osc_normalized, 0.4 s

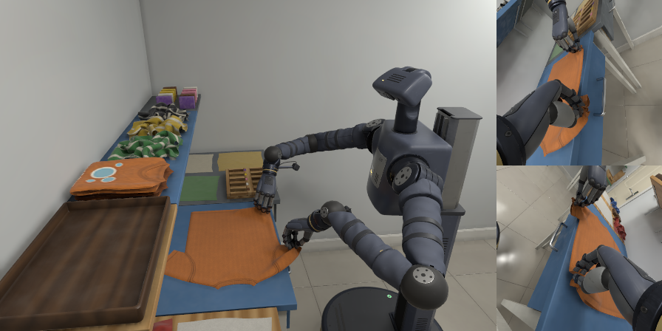R 517 -51 831, 19 3 -98, -1 100 3, 0, tips 16 45 122, 22 60 125, 4 59 124, -12 55 122, -28 57 109. L 403 188 833, 19 4 -98, -66 74 -10, 0, tips 13 -49 120, 20 -59 126, 4 -57 124, -12 -53 122, -27 -55 109. Base. Camera 461 1144 1556, 10 -91 -41, -100 -9 -2

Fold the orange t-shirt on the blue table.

[0.053, 0.013, 0.049, -0.043, 0.213, 0.000, 0.99, 0.000, 0.000, 0.000, 0.000, 0.000, 0.000, 0.000, 0.000, 0.000, 0.000, 0.000, 0.000, 0.000, 0.000, 0.000, 0.127, 0.031, 0.209, -0.040, 0.245, 0.000, 1.00, 0.000, 0.000, 0.000, 0.000, 0.000, 0.000, 0.000, 0.000, 0.000, 0.000, 0.000, 0.000, 0.000, 0.000, 0.000, 0.000, 0.000, 0.000]
